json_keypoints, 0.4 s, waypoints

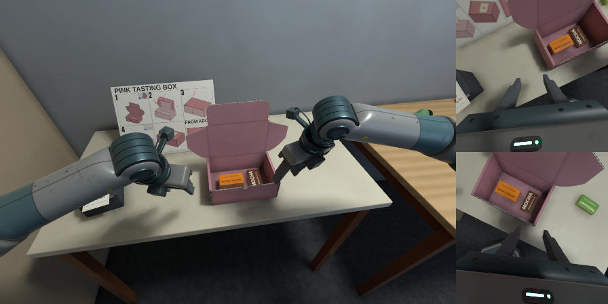R 589 -122 149, 27 11 -96, 31 -95 -2, 60. L 592 201 143, 41 -13 -90, -30 -95 0, 60. Base. Camera 207 107 624, 73 -10 -68, -15 -99 -1
{"right": {"points": [556.0, -134.8, 263.3, 576.2, -83.6, 149.3, 601.4, -159.7, 147.8]}, "left": {"points": [543.4, 215.8, 251.4, 580.4, 162.3, 142.8, 604.2, 238.9, 142.8]}, "base": [0.0, 0.0, 0.000]}

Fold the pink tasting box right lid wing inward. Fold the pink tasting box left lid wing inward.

{"right": {"points": [640.3, -210.2, 279.1, 634.0, -148.9, 168.6, 695.8, -199.8, 165.9]}, "left": {"points": [638.9, 243.1, 271.9, 641.5, 178.5, 163.2, 702.7, 230.2, 163.4]}, "base": [0.1, -0.1, 0.000]}
